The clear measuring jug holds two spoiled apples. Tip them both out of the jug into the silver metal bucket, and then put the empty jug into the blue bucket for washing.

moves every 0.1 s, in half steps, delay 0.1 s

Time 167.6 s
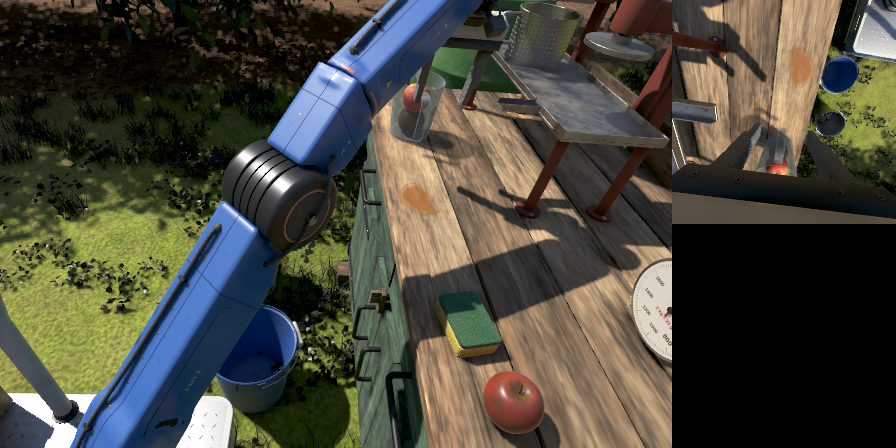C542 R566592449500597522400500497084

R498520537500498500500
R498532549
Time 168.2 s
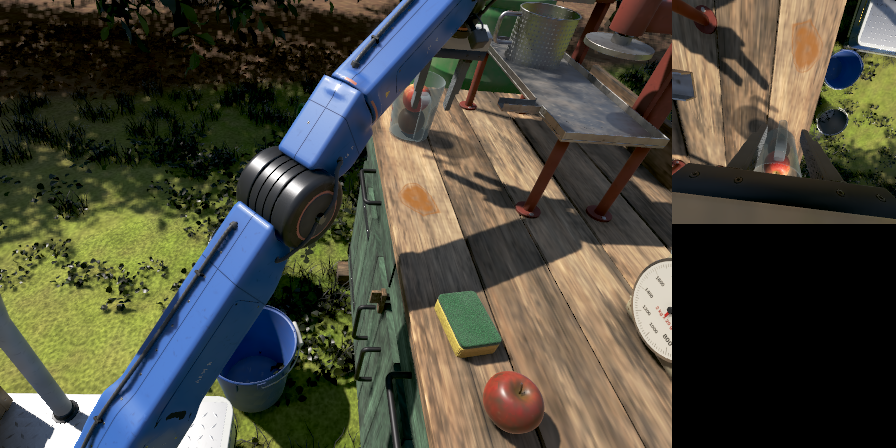C542 R565603463499598521400500496060

R498532528497500500500
R497524521497500500500
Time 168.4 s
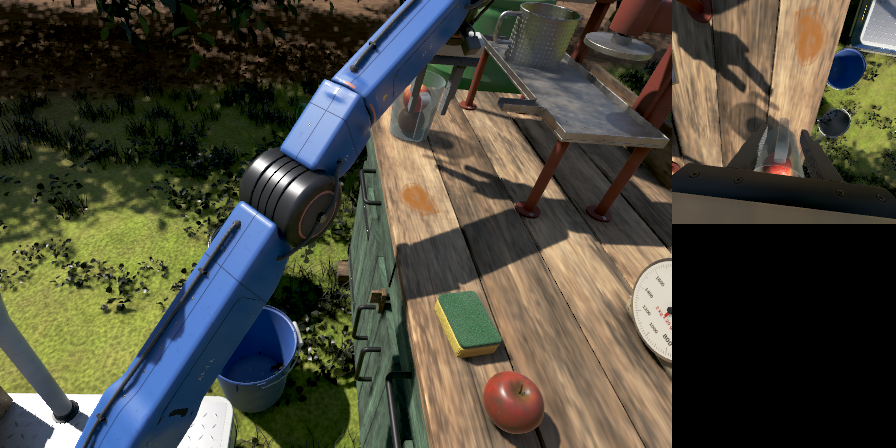C542 R565608467500598519400500496060

R498514513
R498504507
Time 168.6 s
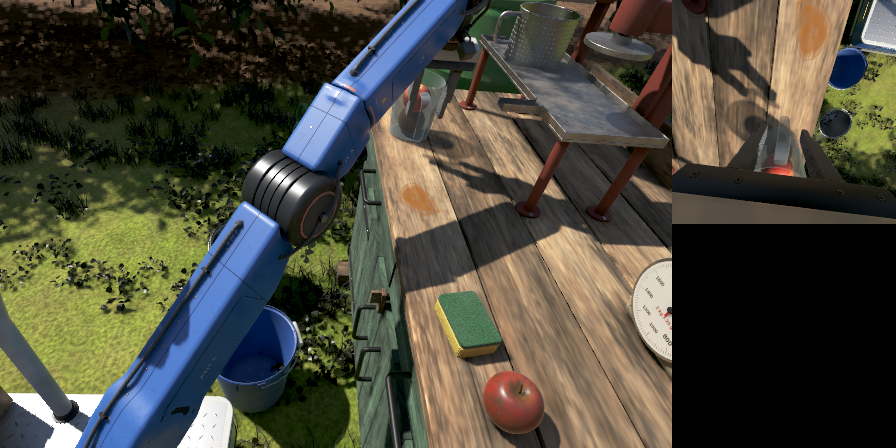C542 R565611470500598518400500496060

R498500501
hold
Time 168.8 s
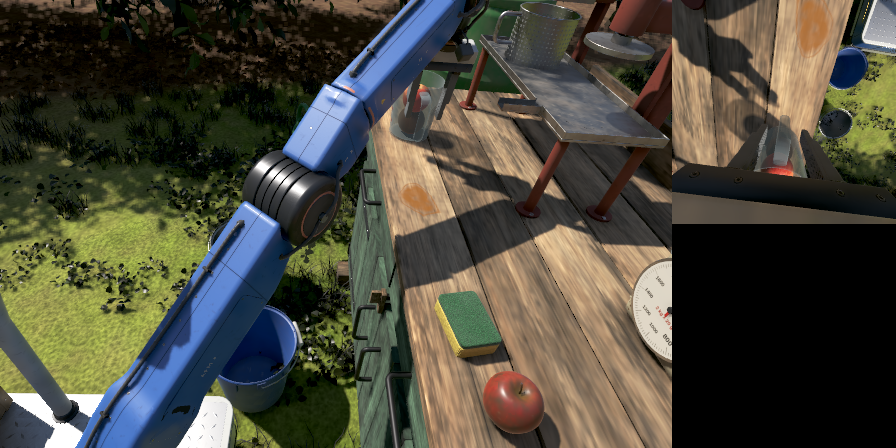C542 R565612471500598518400500496060

hold
hold
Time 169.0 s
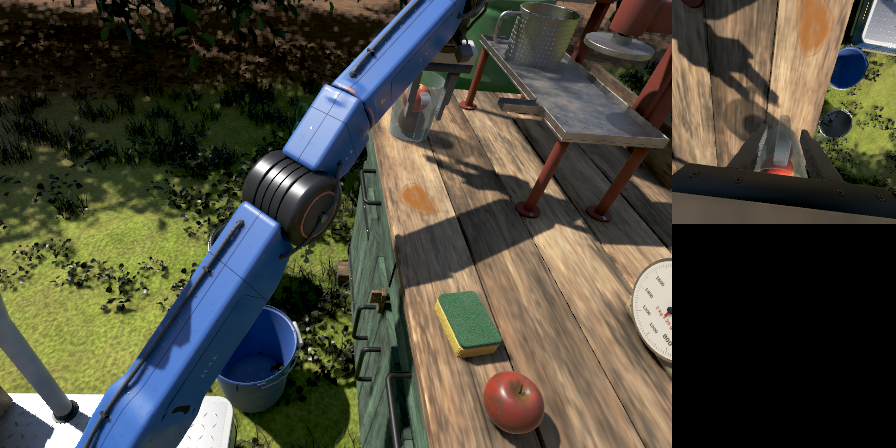C542 R565613471500598518400500496060

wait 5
R499496496500500500460
R499496496500500500460
R499494498500500500460
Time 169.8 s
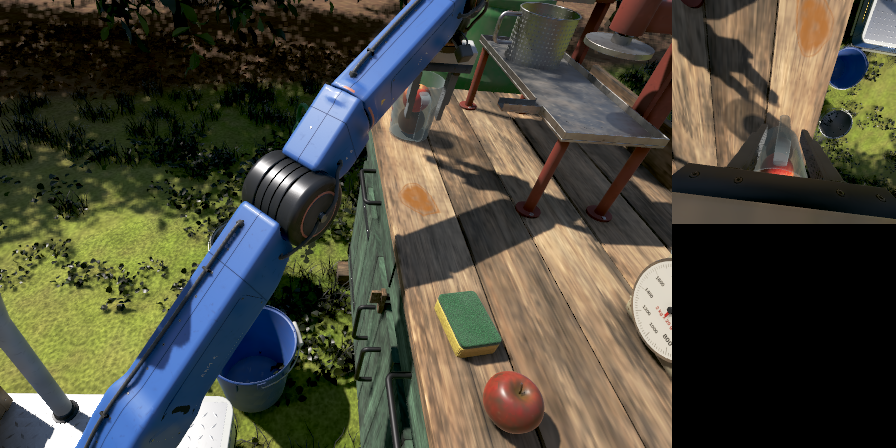C542 R565613471500598517400500496060

R499494498
R497496497500500500464
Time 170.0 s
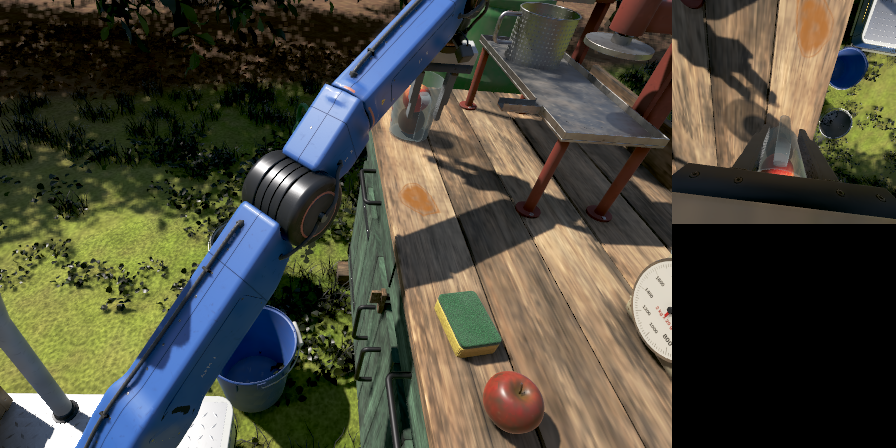C542 R565612471500598518400500496036

R497496497
hold
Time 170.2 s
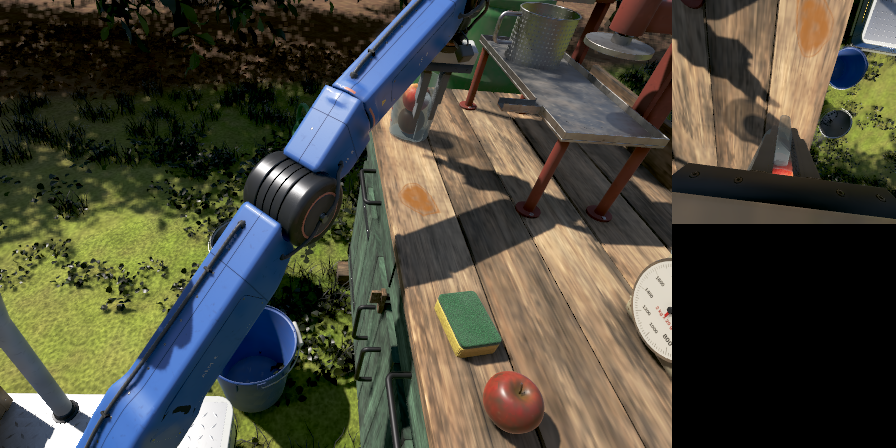C542 R565612471499598518400500497022

hold
R499492498
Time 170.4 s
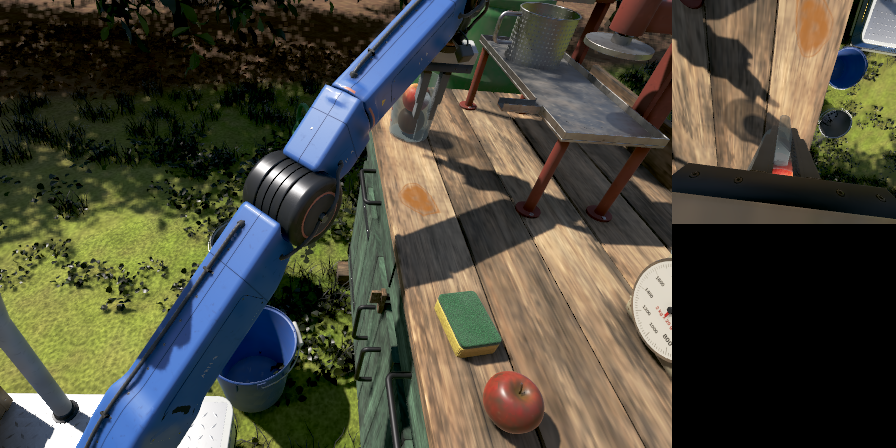C542 R565612471499598518400500497022

R499488496503500500500
R499476496506500500500
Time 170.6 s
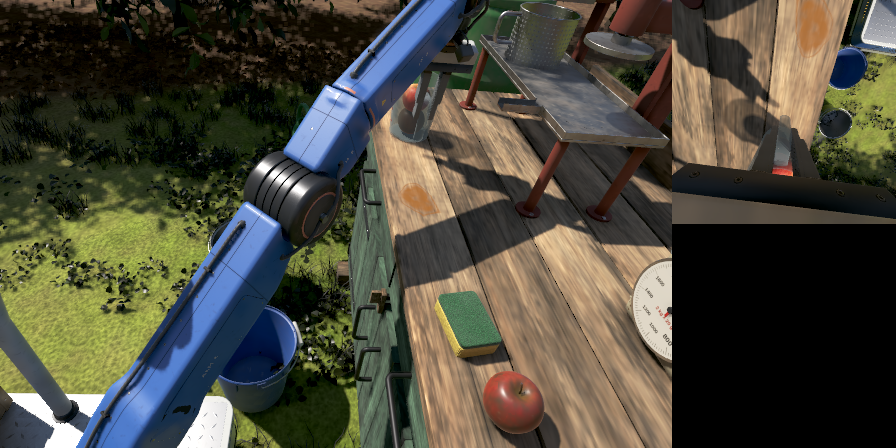C542 R565612471499599517400500497022

R498458491510500499500
R499452493513500499500
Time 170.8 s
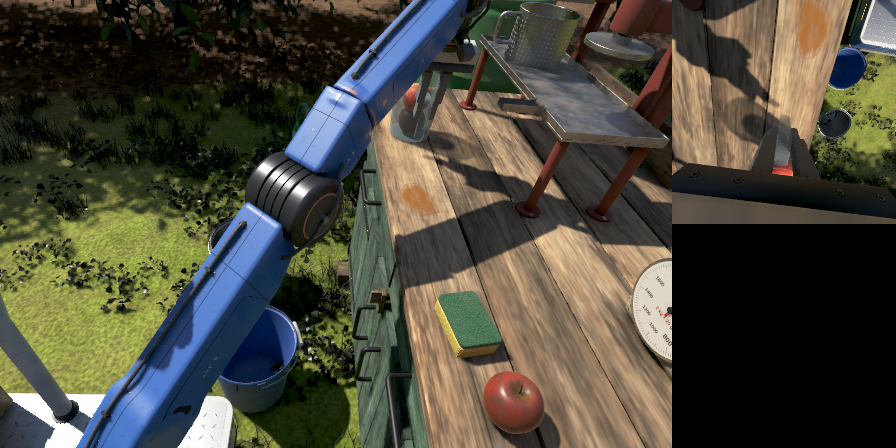C542 R565611470499598518400500497022

R498442489513500499500
R501454492511500501500
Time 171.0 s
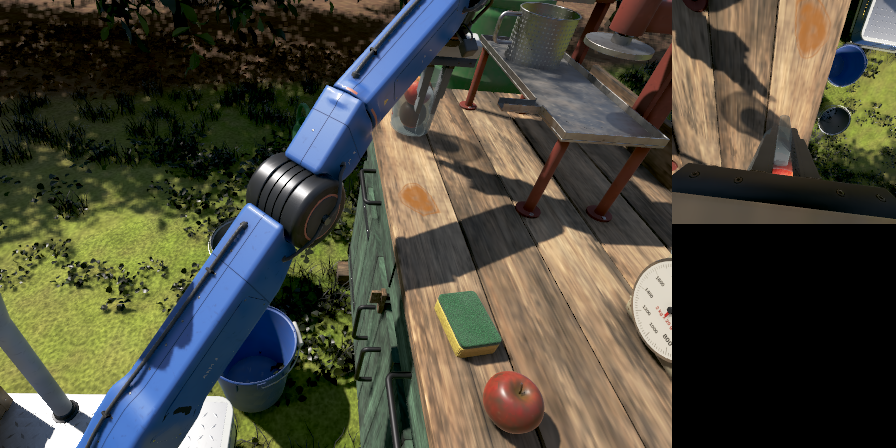C542 R565607470499598522400500496022

R500470494508500501500
R497478497
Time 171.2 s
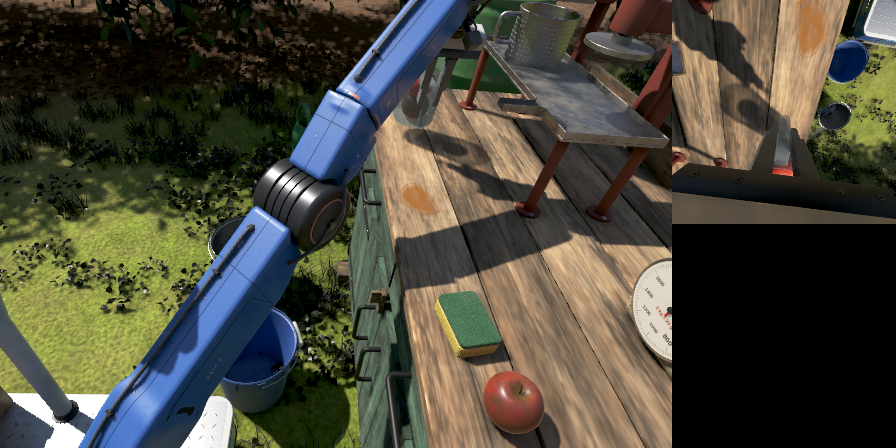C542 R565602469499597525400500496022

R497486500504500499500
hold
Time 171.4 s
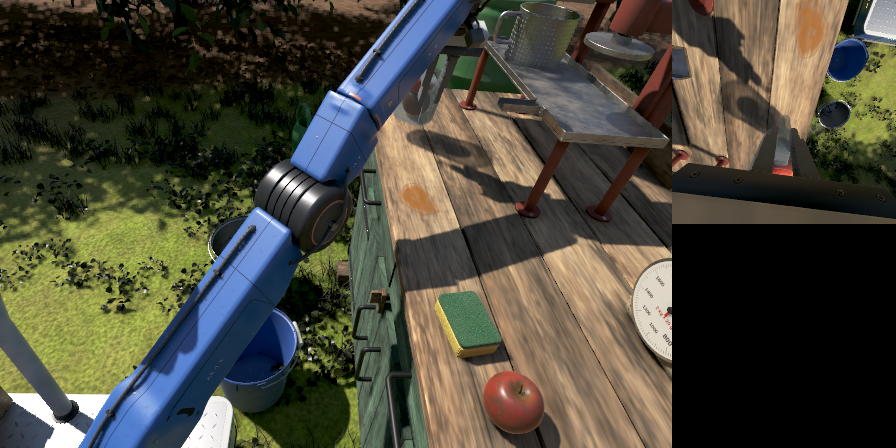C542 R565600468499596526400500497022

R499490498506500500500
hold
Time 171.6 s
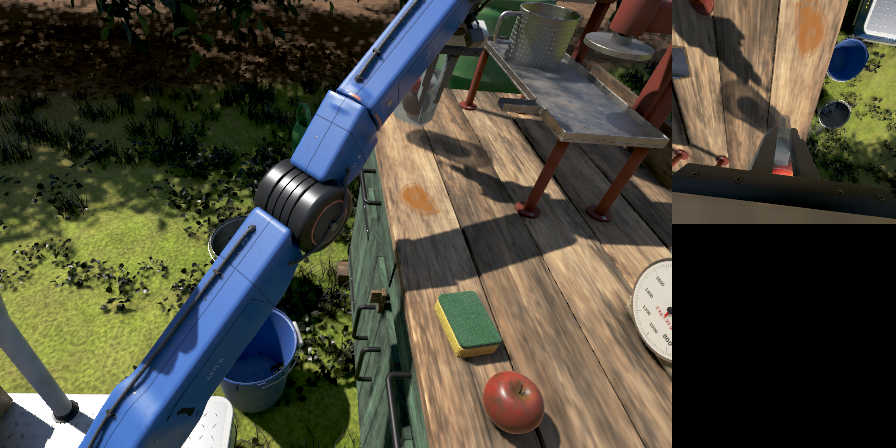C542 R565600468499596526400500497022

hold
hold
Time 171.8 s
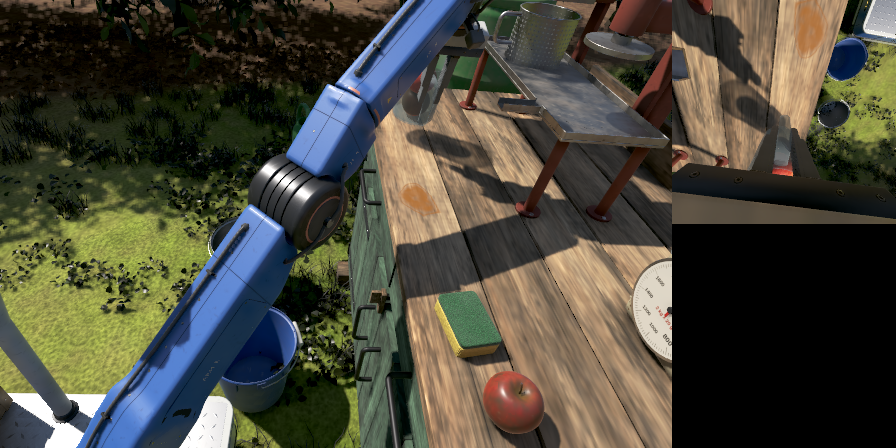C542 R565600468499596527400500496022

hold
R490490504503498500500
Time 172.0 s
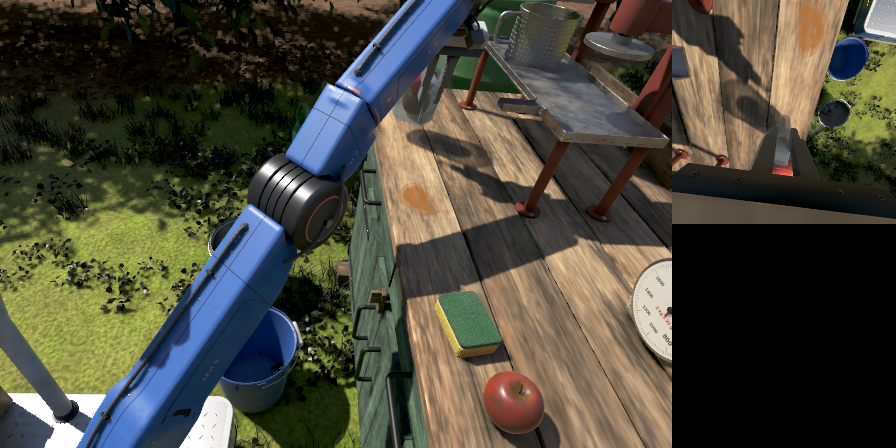C542 R565601469499596527400500497022

R477490510503496500500
R455492518502490499500
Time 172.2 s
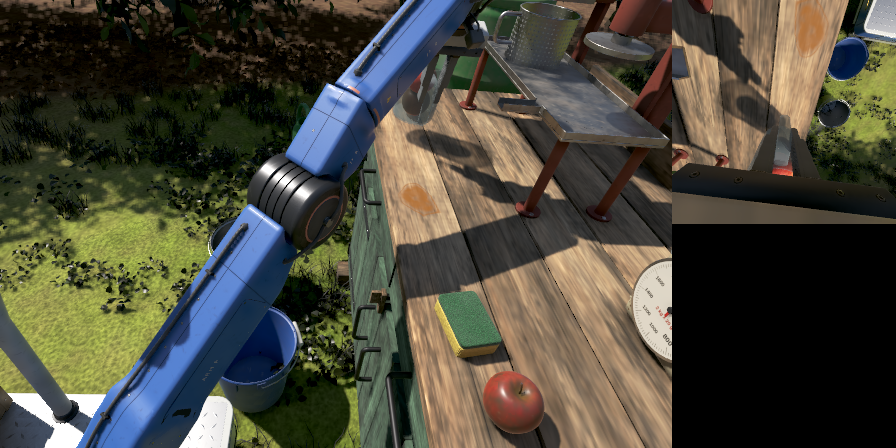C542 R564601469499596527400500496022

R436492527502486499500
R418494534500484500500
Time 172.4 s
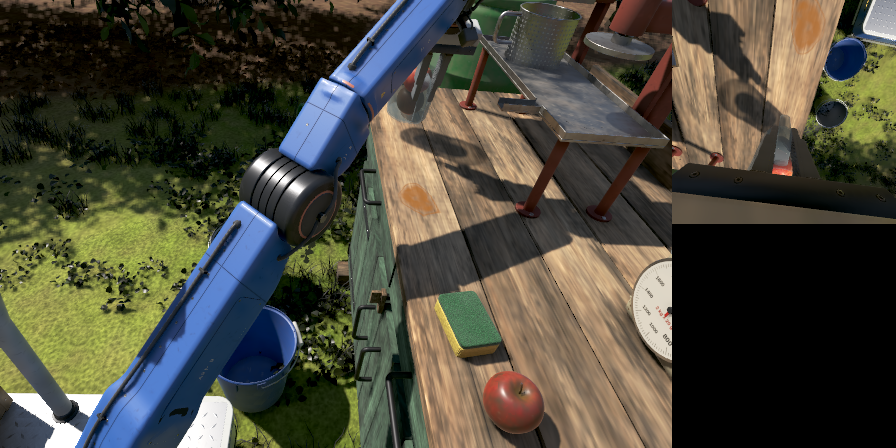C542 R560601471498596527400500493022

R404496542499480498500
R397496543499480498500
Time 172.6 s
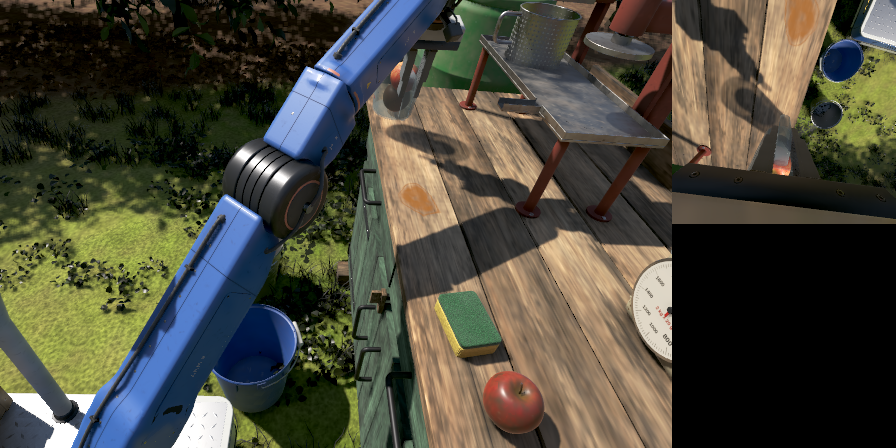C542 R551601475496597525401500487022

R397496543500480500500
R397496543500478500500
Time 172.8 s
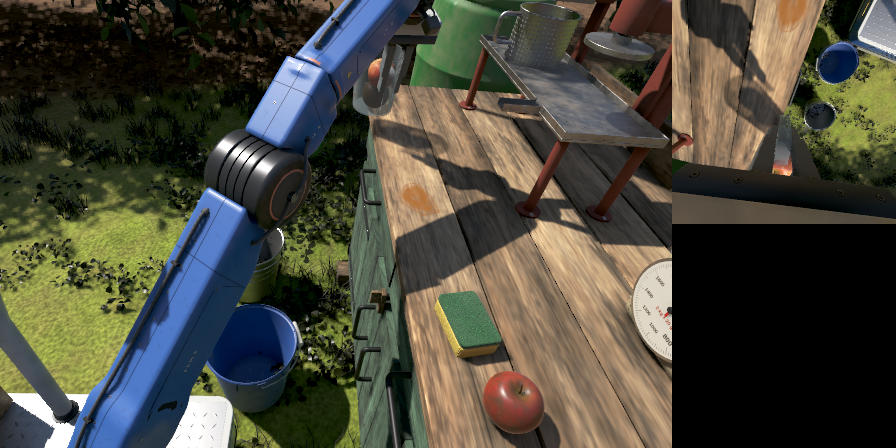C542 R540602480496597523402501479022

R398500544499476498500
R399512546496476498500
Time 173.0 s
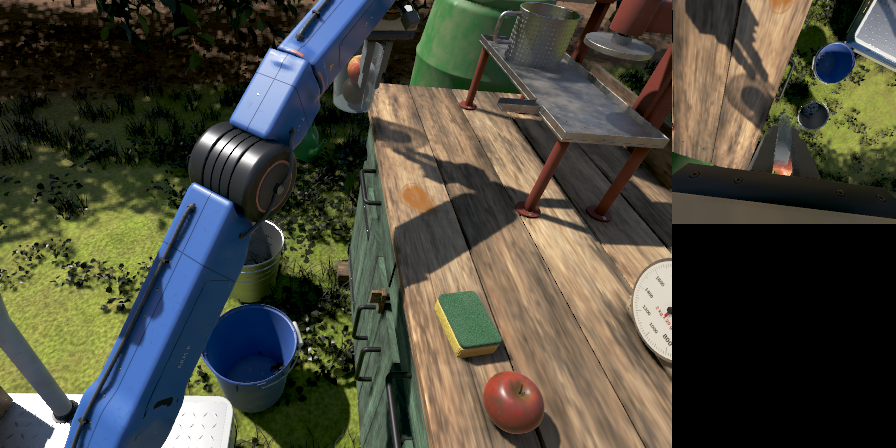C542 R529602484494597522404500471022

R405526546493474498500
R413540547492472497500
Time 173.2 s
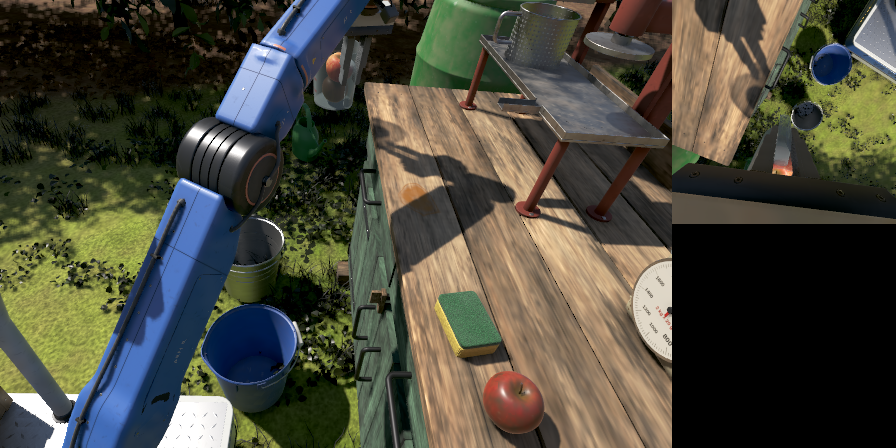C542 R519604489493598519407501462022

R420550546490472495500
R430562545491470492500
